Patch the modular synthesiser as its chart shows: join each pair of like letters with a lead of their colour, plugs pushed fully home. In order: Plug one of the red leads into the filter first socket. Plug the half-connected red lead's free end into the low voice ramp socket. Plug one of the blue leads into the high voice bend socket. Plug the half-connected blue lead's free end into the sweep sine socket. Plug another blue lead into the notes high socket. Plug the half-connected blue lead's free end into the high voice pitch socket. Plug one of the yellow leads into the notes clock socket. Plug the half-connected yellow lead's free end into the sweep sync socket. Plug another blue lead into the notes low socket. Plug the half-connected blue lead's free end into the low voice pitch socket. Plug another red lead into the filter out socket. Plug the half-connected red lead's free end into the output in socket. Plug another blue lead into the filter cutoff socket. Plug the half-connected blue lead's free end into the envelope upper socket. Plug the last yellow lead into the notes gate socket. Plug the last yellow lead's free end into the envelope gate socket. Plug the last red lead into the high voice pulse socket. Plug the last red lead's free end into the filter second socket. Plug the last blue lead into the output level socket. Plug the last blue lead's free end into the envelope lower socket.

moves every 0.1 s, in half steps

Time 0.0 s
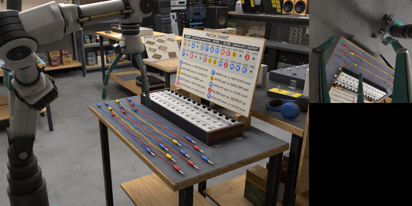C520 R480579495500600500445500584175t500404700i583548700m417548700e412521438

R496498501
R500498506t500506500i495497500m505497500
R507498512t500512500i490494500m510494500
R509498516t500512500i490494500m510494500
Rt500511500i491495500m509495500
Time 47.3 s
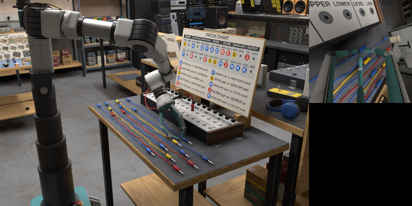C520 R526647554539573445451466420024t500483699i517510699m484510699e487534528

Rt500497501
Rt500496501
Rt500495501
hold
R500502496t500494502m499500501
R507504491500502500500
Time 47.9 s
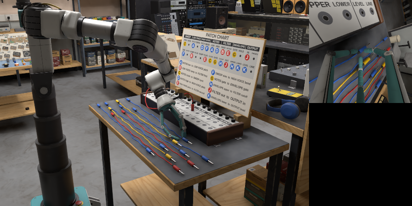C520 R526647554539573444451466420024t500483699i517510699m484510699e487534528

R513506484t500494502
R517508478500504500500t500494502
R513508480t500502501i496498500m504497500
R508508484t500503501
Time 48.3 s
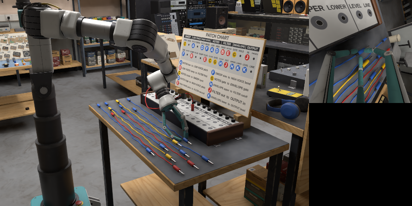C520 R529647552539573444450466421022t500484699i516510699m486509699e487534527

Rt500503500i496498500m504497500
Rt500498501i496497500m499499500
hold
R498504494498500501500i497498500
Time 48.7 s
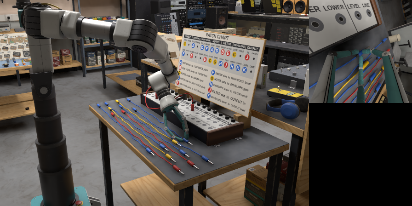C520 R529647551539573444449466421014t500487699i510506699m488509699e487534526

Ri496498500
Rt500499500i499499499m501498499
Rt500503499i496497498m505496498
hold
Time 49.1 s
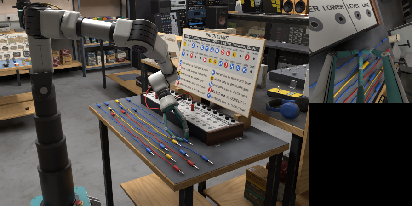C520 R529647550539573444449466421013t500487698i510505699m488508699e487534527

R497504497t500502500
Rm504497499
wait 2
R497500497t500504499i492496498m506495498
R497496497m507494498
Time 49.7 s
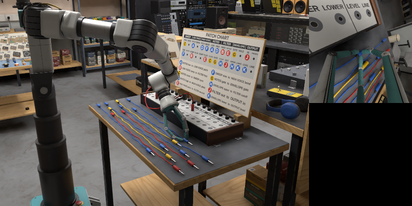C520 R529647550538573444449466421012t500488698i510505699m489508699e487534527

R497492499t500505499
R496484500m507495497
R492466507t500504499i495498499m506497498
R487446516i499500500m505497498e503464497
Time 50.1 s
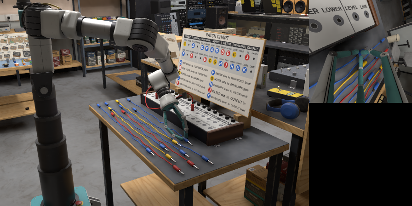C520 R529644551538573444450465421009t500488699i506503698m489508699e487533526

R480420525508500503500m505496498
R477400533515500509500m504495498
R474390536525502514500
R473386539533502519500i498499499m504494498
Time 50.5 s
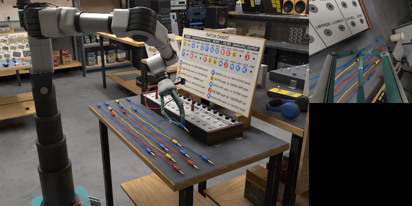C520 R525629556534580451451471418010t500488699i507504699m489508699e487523520

R472388542537502522500t500505498m505493497
R471390546540502525500t500506498i497498499m506493497
R472394552542502524500i497499499m507493497
R471398557542502524500
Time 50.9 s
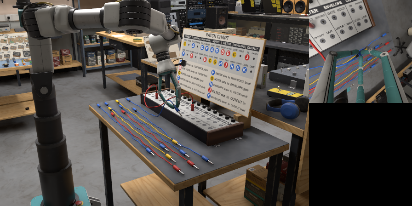C520 R520612565522593471453484413009t500488699i506504698m489507699e482515507

R470406564542500524500
R470414570542500524500
R472424580542500524500e488494477
R475434588542502524500e494496490
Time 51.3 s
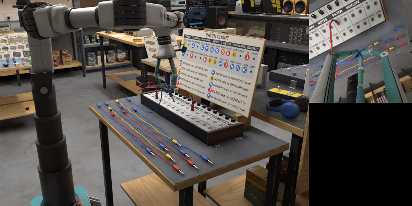C520 R515599579509599495454499411009t500488699i506504698m489507699e479513501

R485446597542502524500t500503499i501500500m504494498e501506504
R494458602542502524500
R510468604542502524500t500504499
R521478606542502524500
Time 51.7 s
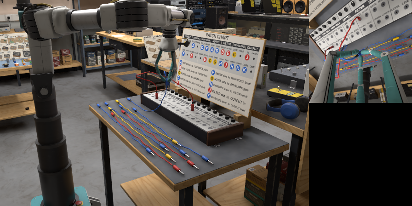C520 R514592597495598518452513413010t500487699i507504698m489507699e480514503

R534488605543502521500t500505498i499499500m505493497
R544496603543502521500t500506498i498499500m506493497
R552508597543502521500
R555522594541502522500t500506498m506492497
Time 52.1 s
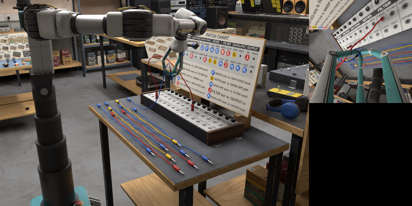C520 R520592616482590541449527418009t500488699i507503699m489507699e484522511

R556548585538502519500i494497497m508495497
R550574575532502515500
R538596556521502509500
R521608537
